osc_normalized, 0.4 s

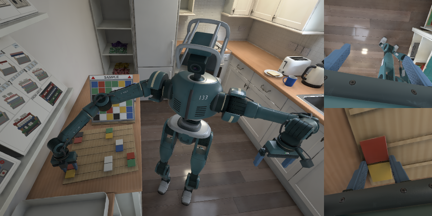R 532 -532 31, -1 -1 -100, -59 81 0, 46. L 271 401 295, 0 0 -100, 34 -94 0, 110. Base. Camera 803 100 876, -73 -27 -62, -38 93 4

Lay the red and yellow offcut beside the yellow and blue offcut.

[-0.005, 0.008, 0.081, 0.000, 0.000, 0.000, 0.31, 0.000, 0.000, 0.000, 0.000, 0.000, 0.000, -1.00, 0.000, 0.000, 0.000]
